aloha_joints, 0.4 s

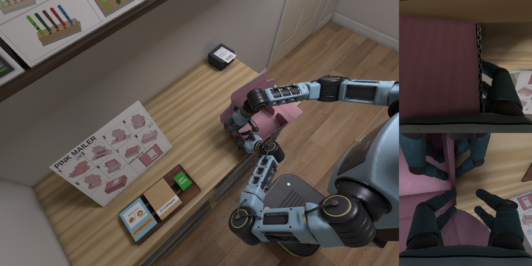R joints 56 4 -64 76 46 -79 -21, 523 88 898, 25 29 -92, 10 94 32, 32, tips 18 -23 130, 19 26 131, -19 25 131, -19 -26 131. L joints 39 39 -83 116 -6 -71 -8, 473 81 835, 76 -8 -65, 10 99 -1, 7, tips 18 14 130, 19 -10 129, -19 -11 129, -19 11 129. Torso joints 719. Base. Camera 254 477 1774, 37 -27 -89, -71 -70 -8
[0.677, 0.683, -1.441, 2.017, -0.097, -1.236, -0.135, 0.06, 0.018, 0.014, 0.130, 0.019, -0.010, 0.129, -0.019, -0.011, 0.129, -0.019, 0.011, 0.129, 0.973, 0.065, -1.123, 1.335, 0.809, -1.373, -0.361, 0.29, 0.018, -0.023, 0.130, 0.019, 0.026, 0.131, -0.019, 0.025, 0.131, -0.019, -0.026, 0.131, 0.719, 0.000, 0.000, 0.000]

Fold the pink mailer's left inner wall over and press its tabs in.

[0.666, 0.677, -1.453, 1.993, -0.147, -1.223, -0.115, 0.05, 0.018, 0.012, 0.129, 0.019, -0.009, 0.128, -0.019, -0.008, 0.128, -0.019, 0.009, 0.129, 0.965, 0.062, -1.127, 1.323, 0.803, -1.354, -0.362, 0.35, 0.019, -0.030, 0.132, 0.019, 0.026, 0.131, -0.019, 0.026, 0.131, -0.019, -0.025, 0.131, 0.718, 0.000, 0.000, 0.000]
